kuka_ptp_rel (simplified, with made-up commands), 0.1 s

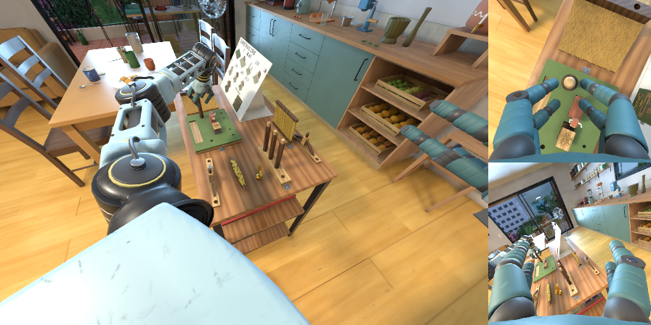R joints 39 25 -23 139 50 -63 128, 440 5 386, 58 81 -7, 73 -56 -38, 112, tips 19 -66 131, 19 66 131, -19 66 131, -19 -66 131. L joints 73 77 -66 53 -121 84 -20, 419 742 128, -3 42 -91, 100 7 0, 29, tips 18 22 131, 19 -23 131, -19 -22 131, -19 22 131. Torso joints 645. Base. Head 49 50. Camera 103 61 541, 42 49 -77, 76 -65 0

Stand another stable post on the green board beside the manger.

L: PTP_REL {A1 0.94, A2 0.45, A3 0.42, A4 1.65, A5 -0.46, A6 1.82, A7 0.44}
L: GRIP(29.8)
L: SET_thumb({thumb_x 0.0, thumb_y 1.6, thumb_z 0.0})
L: SET_index({index_x 0.0, index_y -1.1, index_z 0.0})
L: SET_middle({middle_x 0.0, middle_y -1.9, middle_z -0.2})
L: SET_ring({ring_x 0.0, ring_y 2.1, ring_z 0.2})
